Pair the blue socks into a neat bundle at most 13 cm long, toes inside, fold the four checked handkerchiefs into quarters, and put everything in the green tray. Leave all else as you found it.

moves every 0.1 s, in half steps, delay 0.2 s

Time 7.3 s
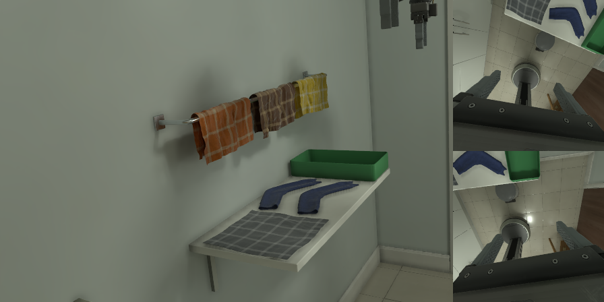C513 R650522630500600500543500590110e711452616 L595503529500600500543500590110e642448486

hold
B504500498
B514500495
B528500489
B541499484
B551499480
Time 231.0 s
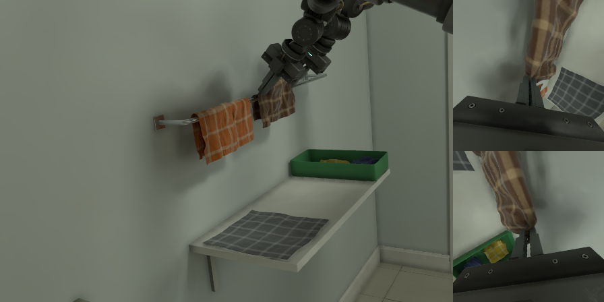C513 R548537631441571538440429538008e643475630 L523537591440570538559571462002e566469507

R512460494 L511460491
R520454490 L518452486
R528448486 L524448480
R534452480 L534452478
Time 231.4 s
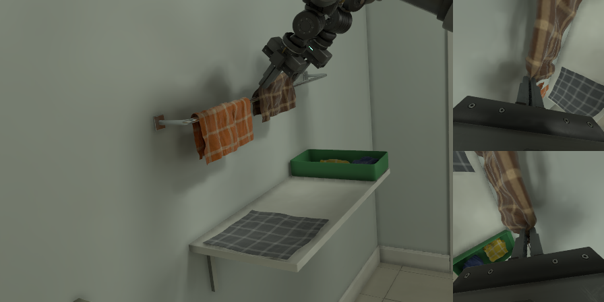C513 R550532630441571538440429538008e644472629 L524532590440570538559571462002e567466505

R543456475 L544458473
R552464469e534458498 L552464469e522460474
R557476470e537450493 L554476467498500499500e519464477
R560494472500500497500e534458495 L555494468497500498500e513474482
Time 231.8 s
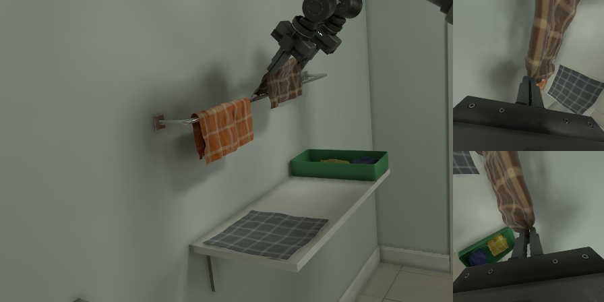C513 R559521625440571538441429538008e651463629 L533522585440570539559571462002e571457499

R560518475498500496500e526478504 L557518472498500496500e508488493
R559540481496500495500e516506519 L556538477496500495500
R547552490495500494500e506522526 L548552485495500494500
R534556498496500492500 L535558496495500494500
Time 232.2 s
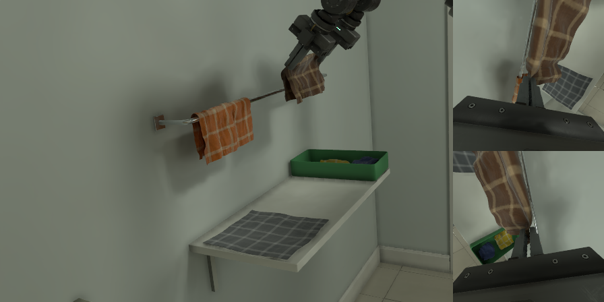C513 R571524620442572538439431539008e657458630 L545524578442572538561569461002e573454497

R522558504496500492500 L520560503496500495500
R512562507498500493500 L511562505496500495500
R504564508496500495500 L504564508496500492500
R503566510495500494500 L502566511496500492500
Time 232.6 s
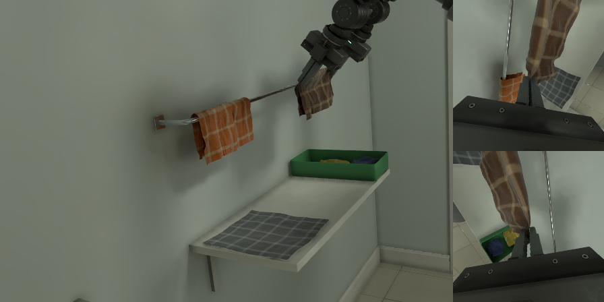C513 R577536620445576536436435541008e655464635 L550536578444575535563566459002e571458502

R502570514495500494500 L502568511495500494500e489538529
R502570514496500495500 L503570512496500495500e490538530
R503572512496500495500 L502572514496500495500e489542529
R502572511498500493500 L499572512496500495500e486548527
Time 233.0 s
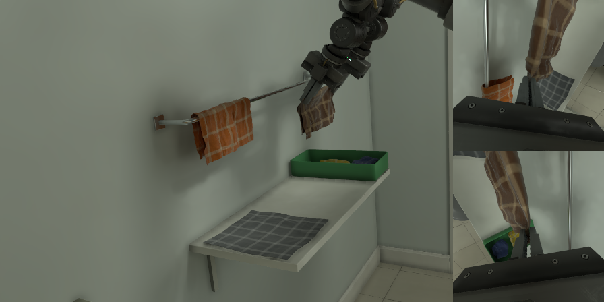C513 R577548622448579533434438542008e653471638 L550548580448579533566562457002e569465506

R497572510498500493500 L497572510496500495500e487548525
R496570512496500495500 L496570512498500493500e488548523
R496568512496500495500 L496568512498500493500
R495564516496500495500e491538509 L495564514496500495500
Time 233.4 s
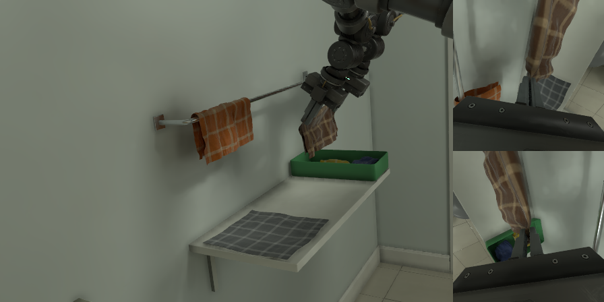C513 R577565625452582531431443544008e650483641 L550565583451582531569558456002e566476513

R490560517496500495500 L491560516496500495500
R484560518496500495500 L486560519496502495500
R479560522495500494500 L477560521498500493500
R475558524496500495500 L472558524496500495500
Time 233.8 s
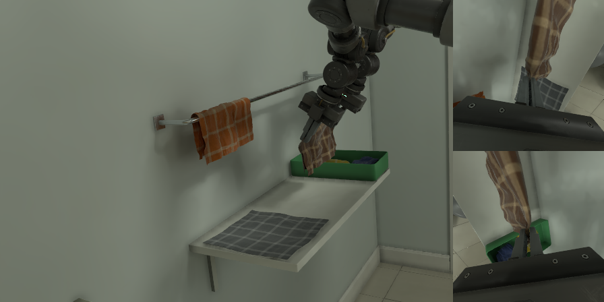C513 R575576628455584530429446545008e648489643 L549576586454584529571554454002e564484517

R475550524496500495500 L474550523496500495500
R477540521498500496500 L479540522498500496500e506530519
R484528515 L484528515498500496500
R489518509498500499500 L489518509
